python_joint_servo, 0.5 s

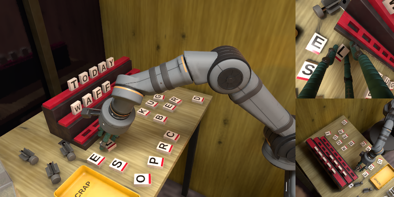R joints -28 3 40 76 -37 52 127, 730 228 24, 46 -10 -88, 86 -18 47, 43. Torso joints 576. Base. Camera 323 637 571, 41 -72 -55, -87 -50 0
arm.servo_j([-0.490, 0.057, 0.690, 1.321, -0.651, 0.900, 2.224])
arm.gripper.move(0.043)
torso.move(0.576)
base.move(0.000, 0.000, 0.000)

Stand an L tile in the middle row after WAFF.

arm.servo_j([-0.477, 0.113, 0.422, 1.732, -0.648, 0.399, 2.396])
arm.gripper.move(0.041)
